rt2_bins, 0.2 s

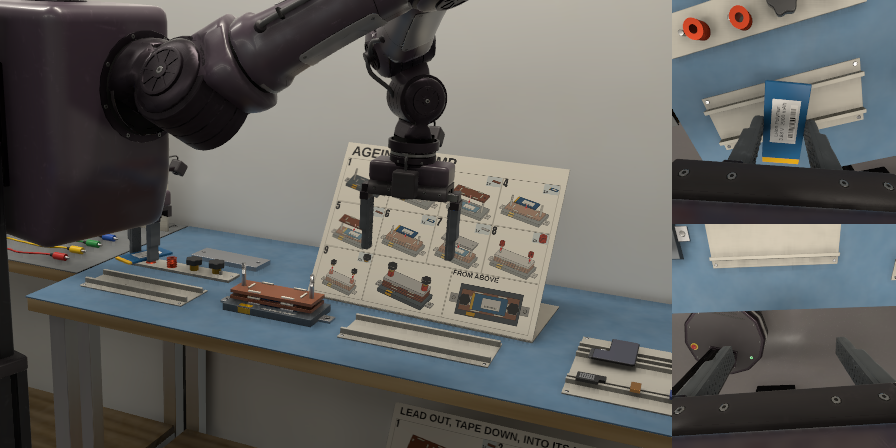R 410 -296 203, 0 0 -100, 31 -95 0, 110. L 398 265 72, 0 0 -100, -8 -100 0, 43. Base. Camera -566 -924 549, 76 59 -27, 62 -78 4

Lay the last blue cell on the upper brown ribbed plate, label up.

0 128 128 128 128 128 128 0 142 88 140 129 128 80 166 128 128 128
